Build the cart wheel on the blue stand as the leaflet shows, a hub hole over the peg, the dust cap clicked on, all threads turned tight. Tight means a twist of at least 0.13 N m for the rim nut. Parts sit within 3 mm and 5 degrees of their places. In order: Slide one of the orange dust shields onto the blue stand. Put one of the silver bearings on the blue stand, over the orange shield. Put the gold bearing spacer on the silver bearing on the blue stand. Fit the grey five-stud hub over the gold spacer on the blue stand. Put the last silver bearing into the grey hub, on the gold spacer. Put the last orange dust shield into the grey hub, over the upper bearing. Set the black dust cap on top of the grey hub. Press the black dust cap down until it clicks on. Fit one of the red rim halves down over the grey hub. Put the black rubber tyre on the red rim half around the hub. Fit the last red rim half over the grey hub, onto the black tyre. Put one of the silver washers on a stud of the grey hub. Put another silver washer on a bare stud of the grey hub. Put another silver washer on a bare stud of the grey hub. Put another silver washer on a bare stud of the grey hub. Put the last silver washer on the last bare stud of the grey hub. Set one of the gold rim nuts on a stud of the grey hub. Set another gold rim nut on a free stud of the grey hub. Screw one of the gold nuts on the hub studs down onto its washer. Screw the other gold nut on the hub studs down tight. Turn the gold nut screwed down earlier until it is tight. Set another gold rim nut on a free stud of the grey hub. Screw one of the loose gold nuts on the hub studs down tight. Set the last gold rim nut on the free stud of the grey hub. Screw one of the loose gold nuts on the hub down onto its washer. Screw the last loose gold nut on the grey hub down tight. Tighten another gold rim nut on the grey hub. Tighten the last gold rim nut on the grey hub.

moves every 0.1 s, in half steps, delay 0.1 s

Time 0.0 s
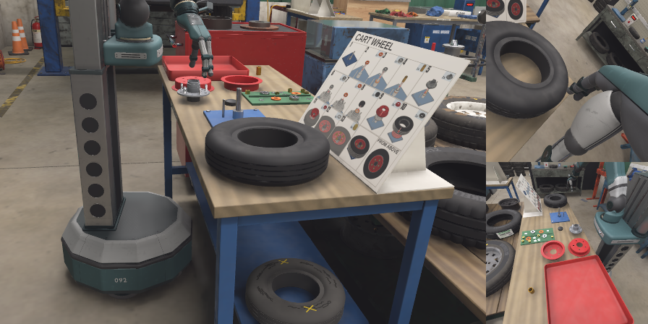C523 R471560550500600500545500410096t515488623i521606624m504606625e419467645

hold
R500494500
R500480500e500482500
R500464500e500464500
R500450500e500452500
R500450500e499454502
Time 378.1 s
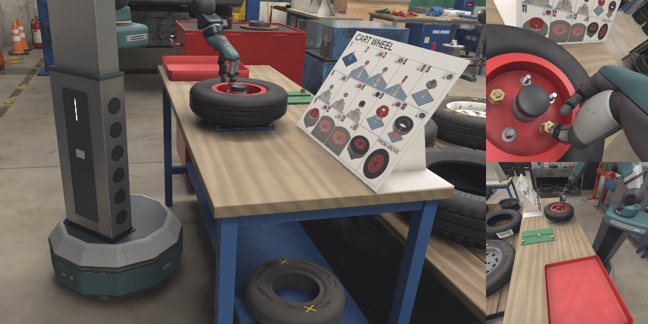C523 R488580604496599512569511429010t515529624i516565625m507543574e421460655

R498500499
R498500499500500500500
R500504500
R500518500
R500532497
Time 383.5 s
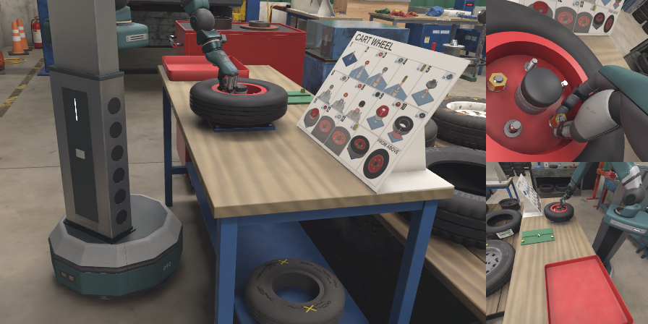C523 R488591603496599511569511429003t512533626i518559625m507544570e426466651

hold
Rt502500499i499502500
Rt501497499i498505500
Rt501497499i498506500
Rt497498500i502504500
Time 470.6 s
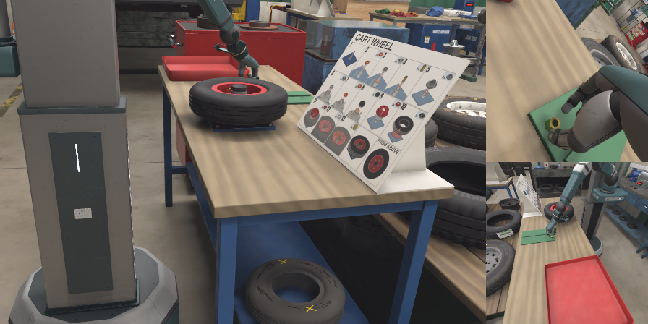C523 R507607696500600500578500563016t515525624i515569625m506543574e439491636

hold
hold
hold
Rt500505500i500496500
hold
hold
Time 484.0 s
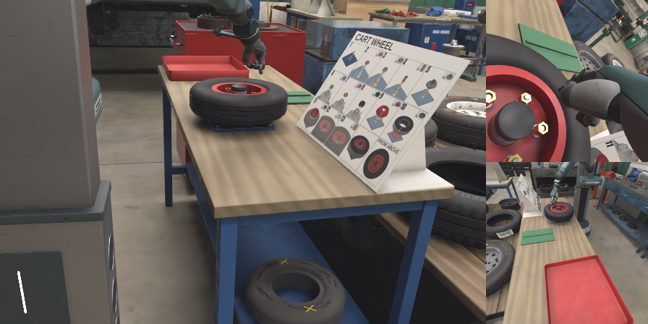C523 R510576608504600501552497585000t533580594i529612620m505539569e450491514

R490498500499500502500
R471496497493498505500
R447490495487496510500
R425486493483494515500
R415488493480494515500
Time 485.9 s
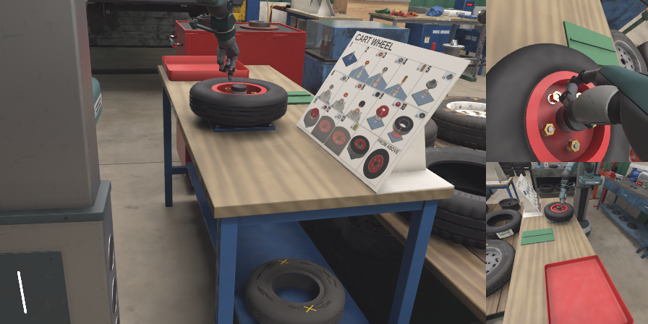C523 R486578606490598482546521586000t533578595i529610621m505540564e442488517

R501542498
R500532497
R503518490500502500500
R506508479
R505502475500502500500i499498501
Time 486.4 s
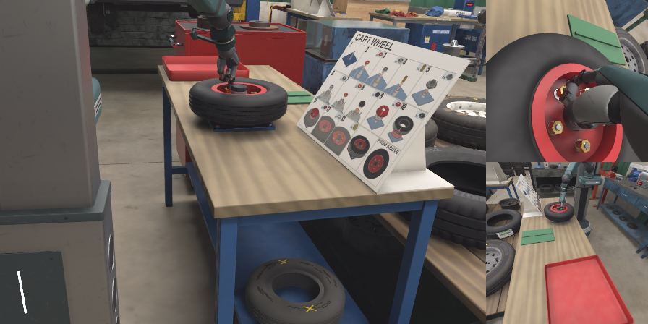C523 R487586605490598482547521586000t533578595i530613620m505540564e443490517

R499500476i499496502
R492500478i499495502
R485500483i500493503
R479500488i501493503
R477500497500496500500i501494502
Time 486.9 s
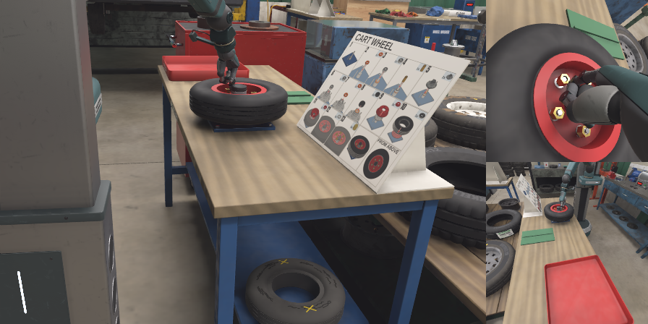C523 R486586600490598482548521585000t533578595i527610621m505540564e443485515

R478500508i503497501
R479500516500494500500
R488500521i501503499
R497500523i500503499
R507500523
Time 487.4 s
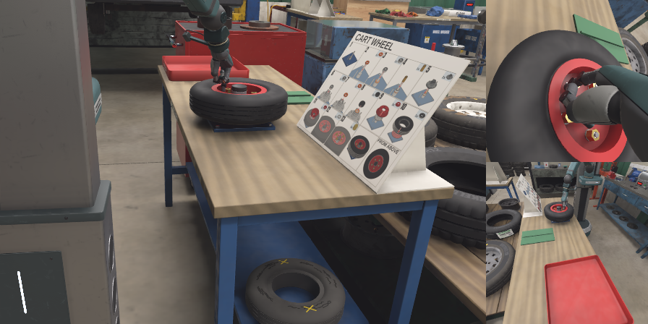C523 R481586602491598482545521587000t533578595i529607623m505540564e441487517

R518498520i499503499
R524500509500502500500i499504498
R527500499500504500500i498505498
R524500489i497504498
R521498481500504500500
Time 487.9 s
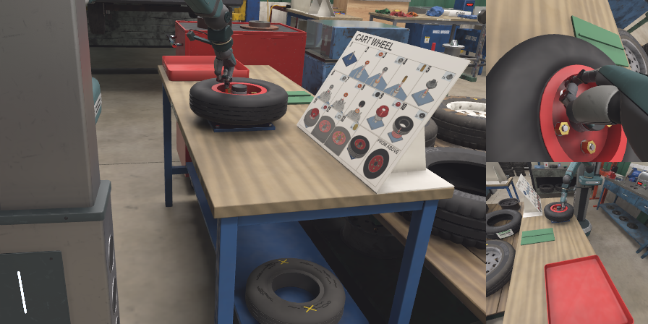C523 R485587606490598481546521586000t533578595i531612620m505540564e443491518

R512498476500504500500
R502500476i499499501
R491500480i500499501
R484500485
R479500491500498500500i501495502
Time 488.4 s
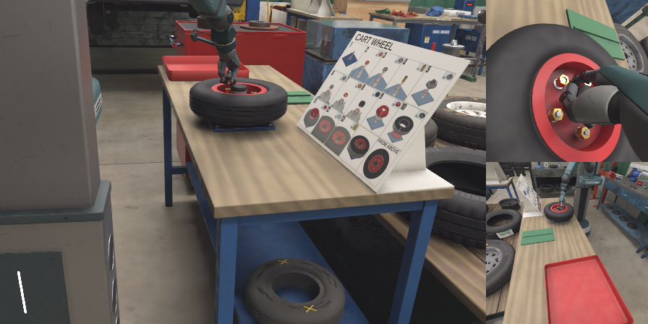C523 R486586600490598482548521585000t533578595i527614620m505540564e443486515

R478500498
R478500508500496500500i502496501
R479502516i503498501
R485502524500494500500
R494502526i504502499
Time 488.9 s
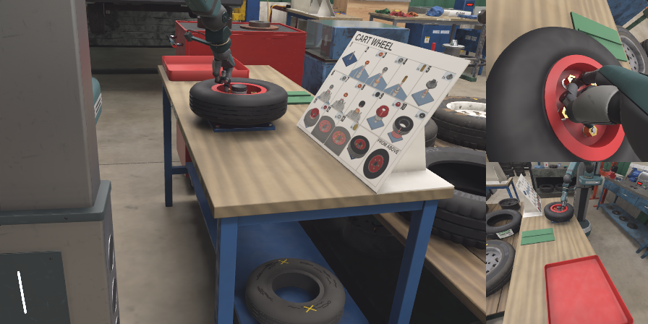C523 R482586600490598482546520586000t533578595i526606622m505540564e441485516

R507500526500498500500i503503499
R516498521i502505498
R524500509500502500500i500505498
R525500497500504500500
R523500488500506500500i499502499
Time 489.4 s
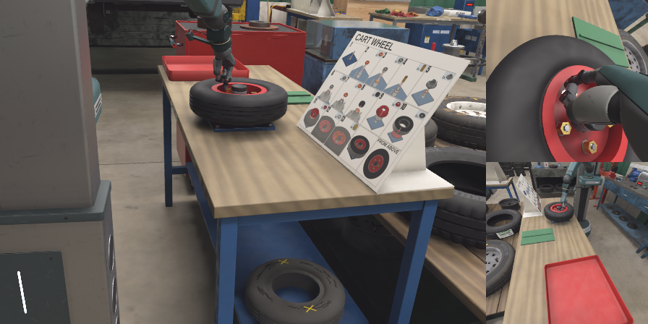C523 R484587606491598481545521587000t533578595i532609621m505540564e442491518

R520500482i498500500
R511500478500504500500i497499501
R500500474i496499501
R491500477i497497501
R484500482500498500500i498495502
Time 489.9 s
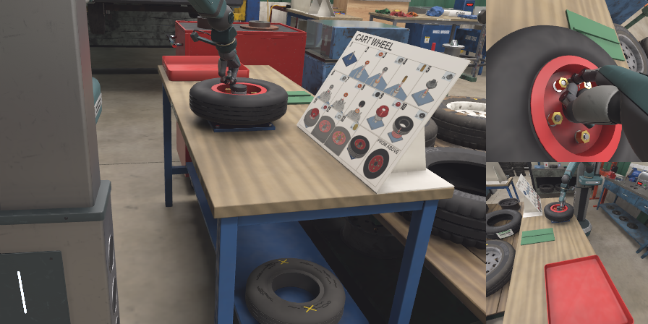C523 R487587601490598482548521585000t533578595i529616619m505540564e443487516

R479502491i500495502
R479500501500496500500i501496502
R478500508i501496502
R477500515500496500500
R484502523500496500500
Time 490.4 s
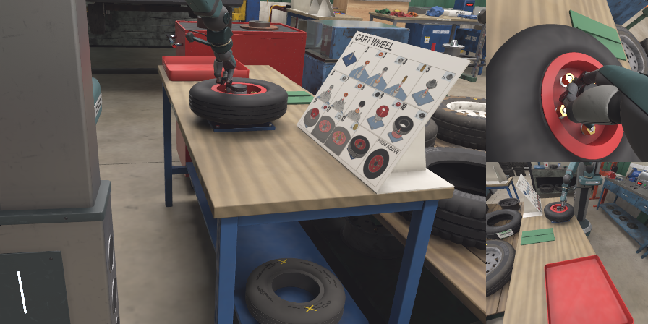C523 R483587600490598482547520586000t533578595i525607622m505540564e441485516

R494502526498496499500i503501500
R508500525i503502499
R516498521500500500500i503503499
R524500512500504500500i501504499
R528500500i500506498
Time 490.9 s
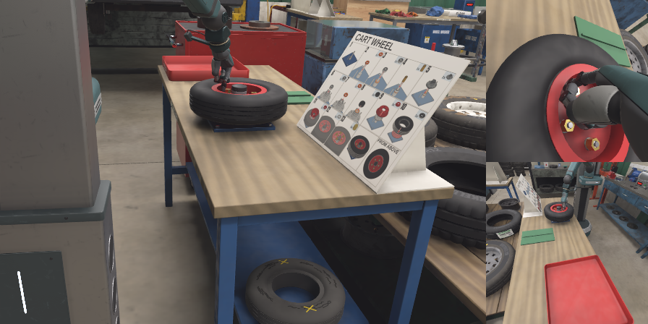C523 R482587605491598481545521587000t533578595i530603624m505540564e442490518

R527500489500506500500i499505498
R522500479i496505498
R513500475
R503500474
R493500477500502500500i497497501
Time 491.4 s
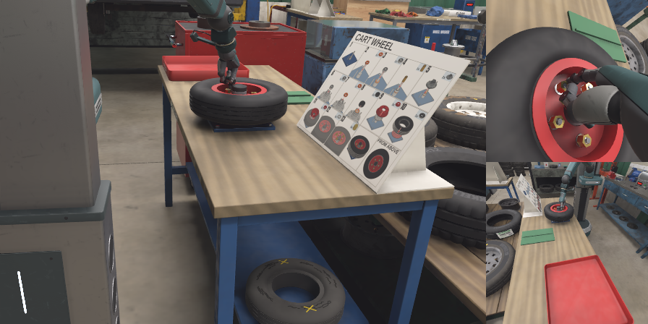C523 R487587603490598482547521586000t533578595i530616619m505540564e444489516

R485500483
R480500489500498500500i499495502
R477500497i501493503
R477500507500496500500i501493503
R477500515i504495502
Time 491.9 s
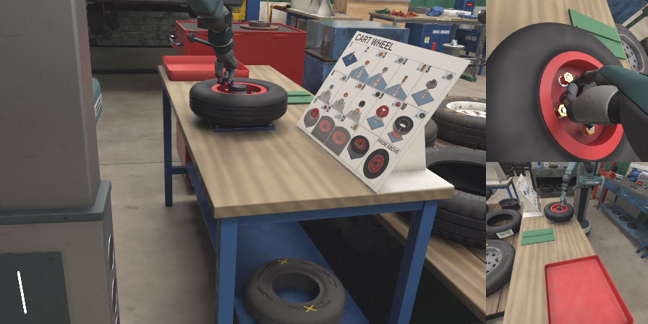C523 R484587599490598482547520586000t533578595i524611621m505540564e442485515

R484502523498494499500i505498501
R494502526i504501500
R507500526500498500500i503503499
R515500520i502503499
R522500511500504500500i500504499
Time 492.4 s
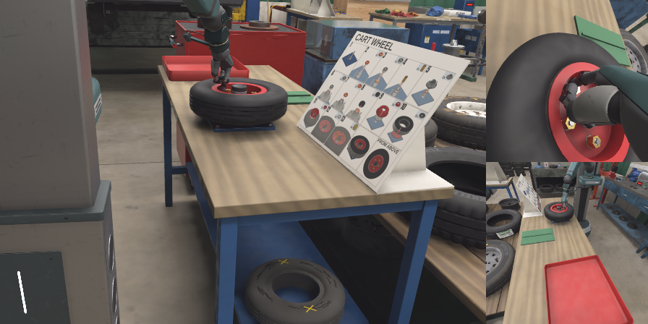C523 R482587605491598481545521587000t533578595i530604623m505540564e442490518

R527500499i500506498
R524500489500504500500i499505498
R521500481500506500500i498504499
R513500475
R506500474i496498501
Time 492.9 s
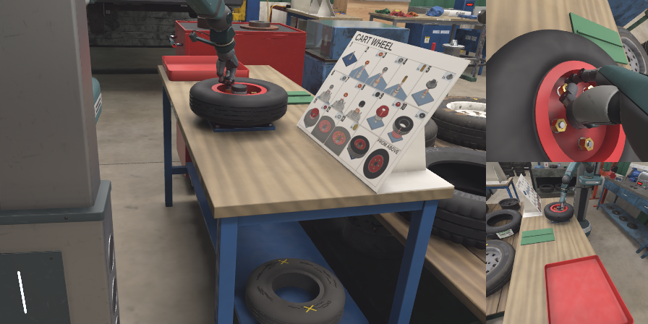C523 R487587604490598482547521586000t533578595i533615619m505540564e443490517

R501500480i495494502
Ri496492503
R497500497500500500500i498495502
Ri499496502
Ri500497501
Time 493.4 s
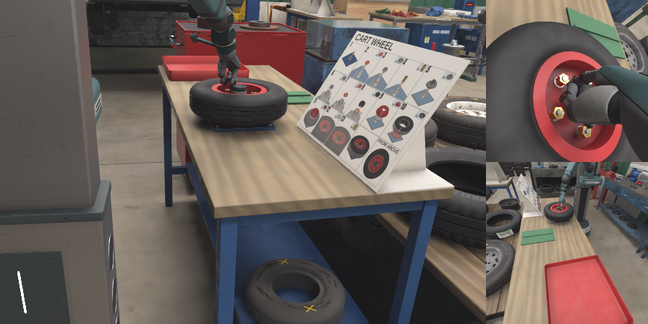C523 R487587601490598482548521585000t533578595i527610621m505540564e444488516

R494500495
R488500490i502499500
R482498490500498500500i502501500
R478498498500496500500
R478500508i503502499
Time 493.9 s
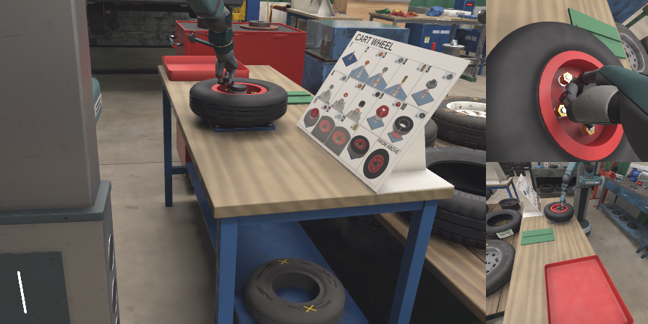C523 R485587599490598482547521586000t533578595i527608622m505540564e442485515

R482500516500496500500i502503499
R491500521500496500500i502503499
R498500524i501505498
R507500526i501505498
R515500520i500505498
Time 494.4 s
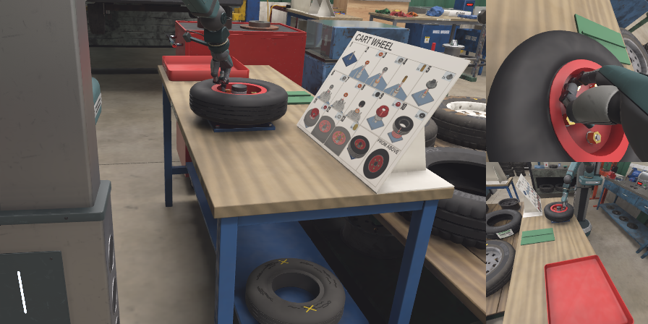C523 R481587604490598481545521587000t533578595i530607622m505540564e441489518

R524500509500502500500i499504498
R525502497500504500500i499502499
R522500489
R517500483500504500500i498500500
R508500478500504500500i499499501
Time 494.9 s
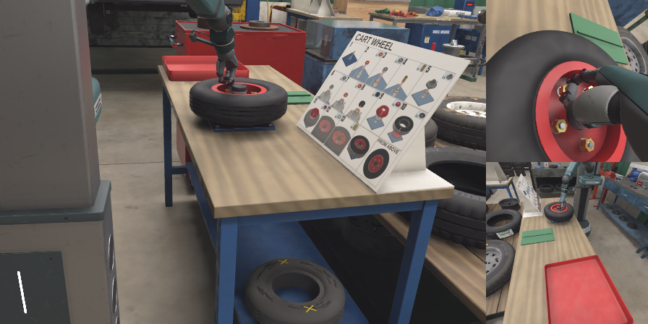C523 R487587604490598481546521586000t533578595i530614619m505540564e443491517

R501500477
R491498480i499497502
R484500485i500495502
R479500491500498500500
R477500499500496500500i502494502
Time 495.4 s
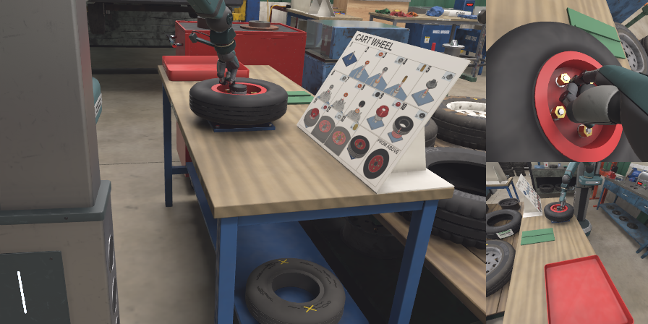C523 R486587599490598482548521585000t533578595i527613620m505540564e443486515

R477500509i502496502
R478500518500494500500i503497501
R484500523i504500500
R495500525i503500500
R507500523i502502499
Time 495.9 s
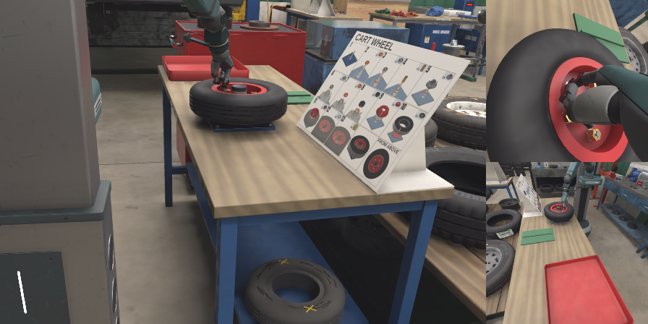C523 R481587602490598482545521587000t533578595i529605623m505540564e441488517

R515500520i500502499
R522502511500502500500i499503499
R527502499500504500500i499504499
R524500489i498505498
R521500481500504500500
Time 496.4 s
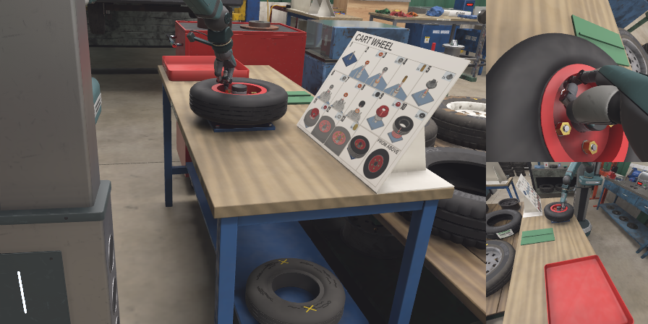C523 R485587606490598482546521586000t533578595i532609622m505540564e443492518

R510500475500504500500i496500500
R501500473i496498501
R493500477
R485500483
R479500491500498500500i500496502
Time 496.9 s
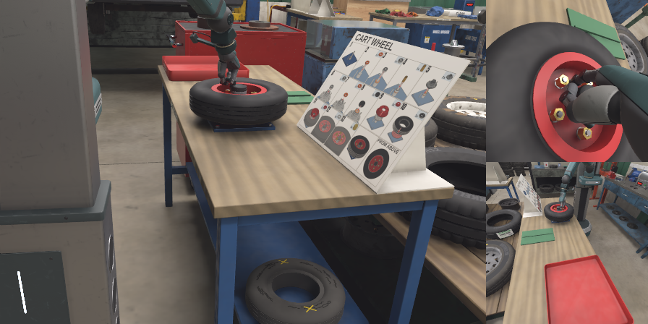C523 R487588601490598482548521585000t533578595i527614620m505540564e443488516

R478500498500496500500i501496502
R478500508i501496502
R479500516500496500500i502497501
R484500523500496500500
R494500526500496500500i503500500
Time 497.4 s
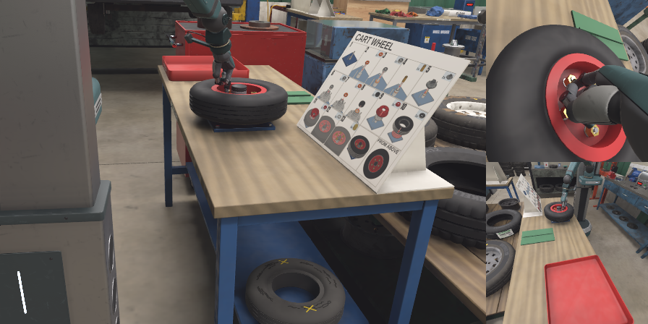C523 R482588601490598482546521586000t533578595i526605623m505540564e441487516

R507500526i504502499
R516500521500500500500i503503499
R525500510500502500500i501505498
R527500499500504500500i500506498
R524500489500506500500i500507498
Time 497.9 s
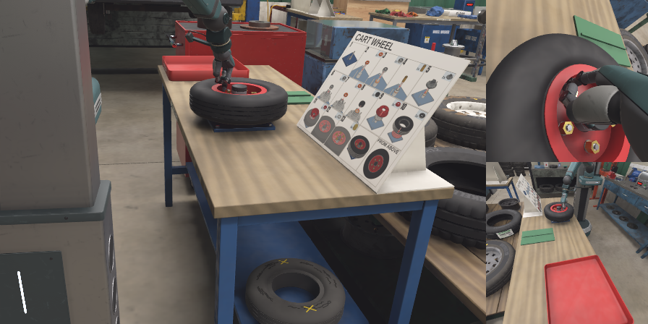C523 R484588606491598481545521587000t533578595i532605623m505540564e442492518

R522500482i499506498
R515500476500504500500i497503499
R504500473i496500500
R495500475i495499501
R488500480i495495503
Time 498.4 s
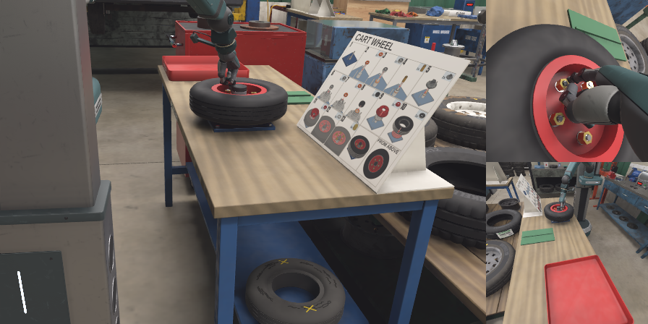C523 R487588602490598482547521586000t533578595i531619617m505540564e443488516

R479500488500498500500i497492504
R475502495
R477500507500496500500i500494502
R479500516i503494502
R483500525500494500500i506494502
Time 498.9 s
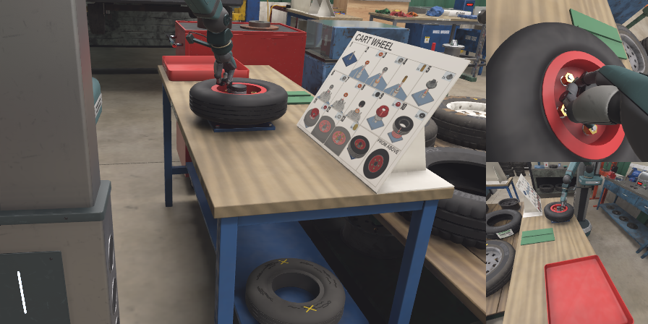C523 R484588600490598482547520586000t533578595i521612621m505540564e442486516

R484502529i509495502
R492502529i511498501
R497504529498496499500i512500500
R502504523i513501499
R504504514497498500500i514510497
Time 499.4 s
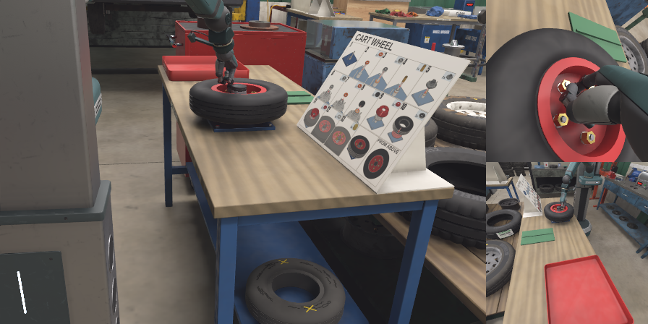C523 R486587604490598483547520586000t533578595i521596625m505540564e443491517

R503504505i513515496
R500504497500500500500i511518495
R495504491i511519494
R492504488i509520493
R489504486i508518493
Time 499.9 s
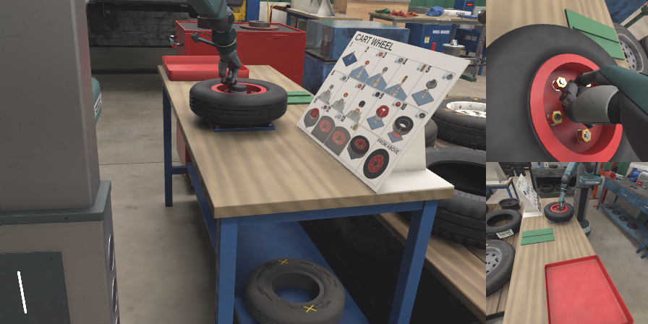C523 R488587602490598483548520585000t533578595i530599624m505540564e444490517

R483502489i507515494
R477500494i506512495
R473494499500496500500i505509496
R475482503i504506497
R479468506
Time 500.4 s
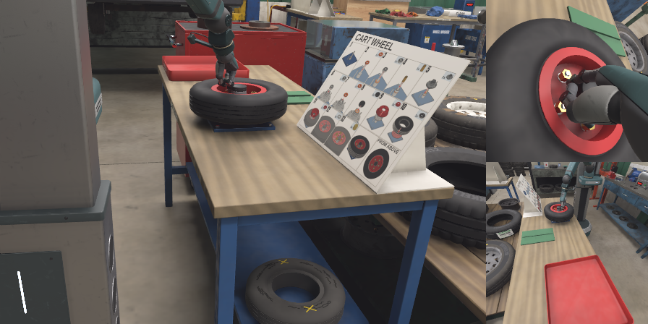C523 R485588598489598482548521585000t533578595i529616619m505540564e442484514

R482456509i506501499
R488456506498496499500i499496502
R497472500i495493503
R500488500i495493503
hold
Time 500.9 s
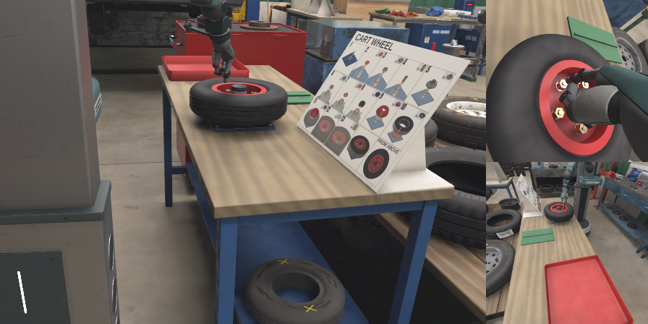C523 R483579599490598482546521586000t533578595i531613620m505540564e440480513

hold
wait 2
R499500502
hold
hold
R497500500500500500500
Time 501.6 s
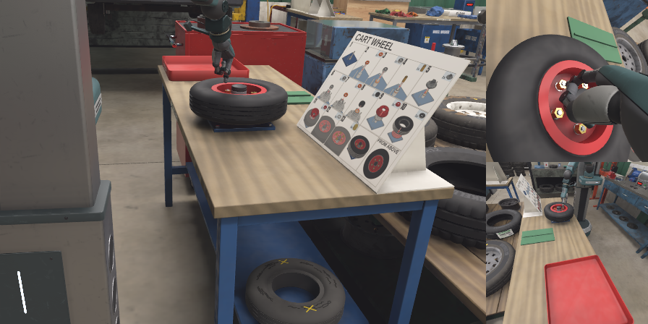C523 R483579599490598482546521586000t533578595i529611621m505540564e440480513

hold
R500496500
R508474499
R521452499500504500500
R551448498500508500500
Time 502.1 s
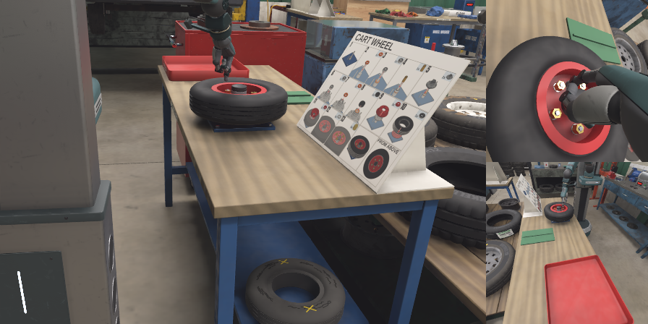C523 R484574599490598482547521586000t533578595i529611621m505540564e441479512

R582464497500512500500
R599502496500514500500
R593532496500514500500
R563546495
R535540498501504498500
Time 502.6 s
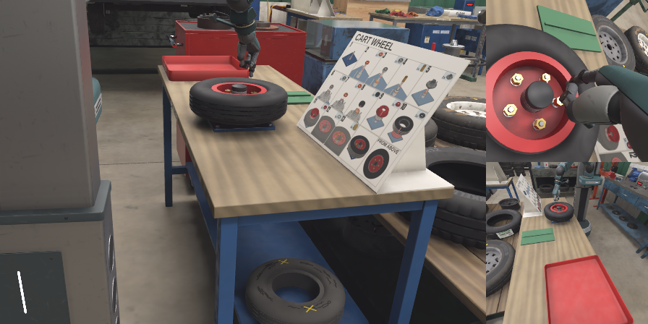C523 R503574598488598483556521580000t533578595i529611621m505540564e448487512

R514524499
hold
R501500498500500500500
hold
R500500500
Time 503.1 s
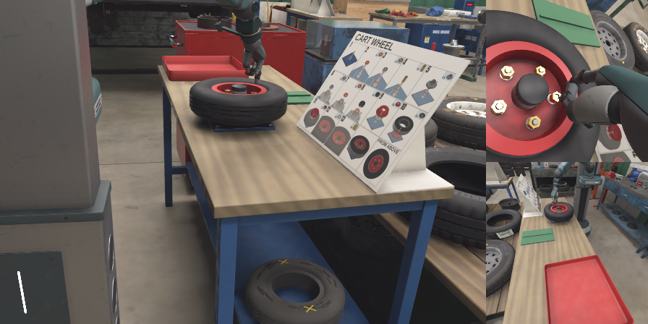C523 R506578598488598483556521580000t533578595i529611621m505540564e451492513

R500504500
R500518500
R500534500
R498540499
R500534497
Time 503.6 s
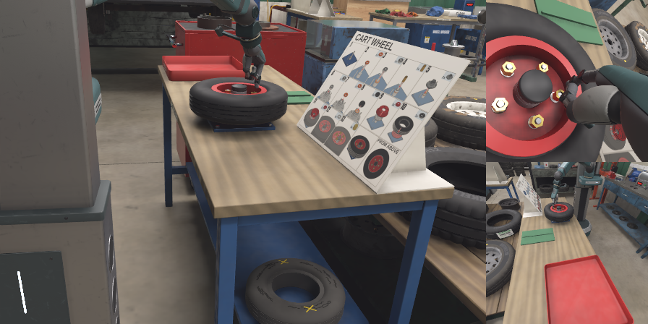C523 R506584598488598483556521580000t533578595i529611621m505540564e452494514

R502518488500502500500
R504508480
R500500474500502500500i499498501
R495500475
R488500480
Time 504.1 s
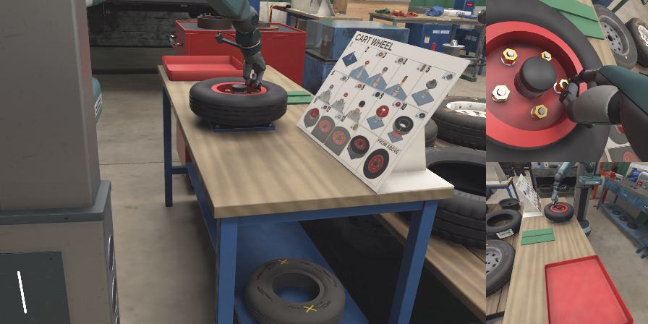C523 R506586593488598483558520579000t533578595i528615619m505540564e452491512

R484500485
R478500492i501493503
R476498501500496500500i502494502
R477490512i503495502
R479484519500494500500i503498500
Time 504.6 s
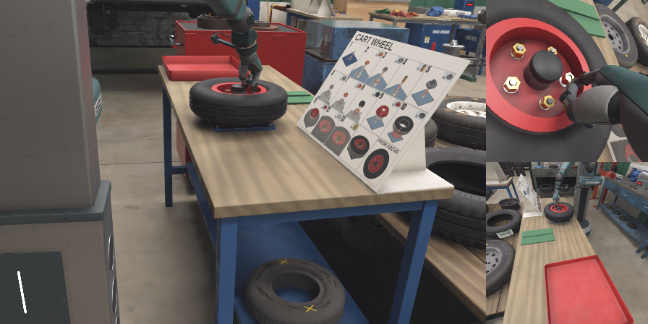C523 R502586592488598484557520580000t533578595i528607623m505540564e450487511

R488488524i501502499
R497498526500496500500i500503499
R508510522i500504499
R520514516500502500500
R525510505
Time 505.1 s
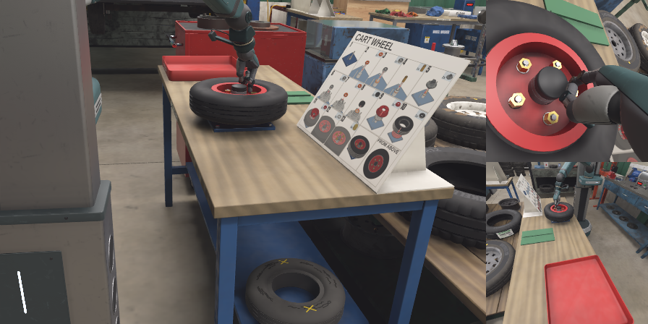C523 R503586597488598483555521581000t533578595i530610621m505540564e450493514

R525504495500504500500i499500500
R520500488500504500500
R514500480500504500500
R506500474i497497501
R499500473500502500500
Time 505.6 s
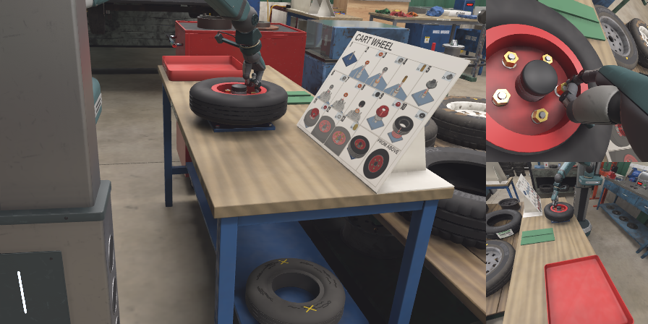C523 R507586595488598483557521579000t533578595i529614620m505540564e452493513

R489500478i498494502
R481500485i500494502
R477500494500498500500i501494502
R476498501500496500500
R478490511i502497501
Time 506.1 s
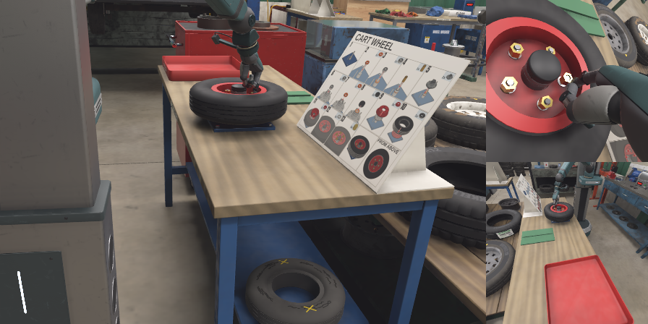C523 R503586591488598484557520579000t533578595i525607622m505540564e451488511

R480484518500494500500i503499501
R488490524i502502500
R497500526i501503499
R508510522
R519512515i500502499
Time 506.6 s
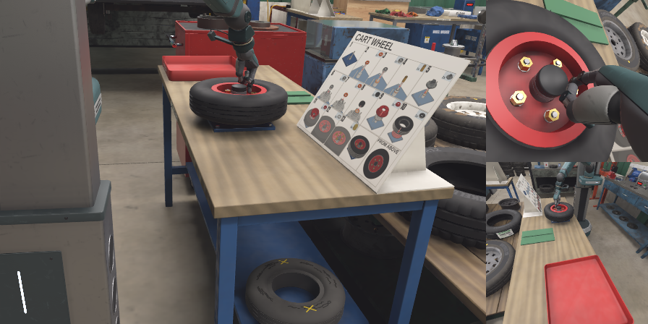C523 R501585597488598483555520581000t533578595i529609622m505540564e450491514

R525510505500502500500
R527506496500504500500
R521502486500504500500
R515500479500504500500
R505500475i498498501
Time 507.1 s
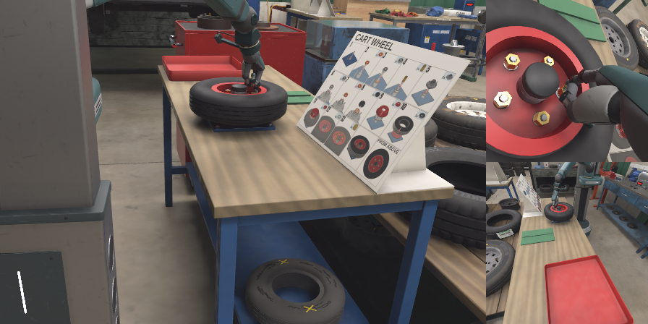C523 R506587596488598483557521580000t533578595i530613620m505540564e452494513

R497500475i497496502
R489500478i498495502
R481500485i499494503
R477500494499498502500i501494502
R476498501i501494502
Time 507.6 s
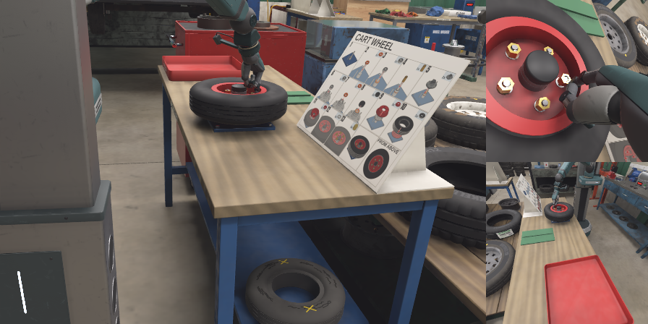C523 R504587591488598483558521579000t533578595i526610622m505540564e451489511

R478490511500496500500i502497501
R480484518500494500500i503499500
R487488523i503501500
R495500525500496500500i502503499
R508510522500498500500
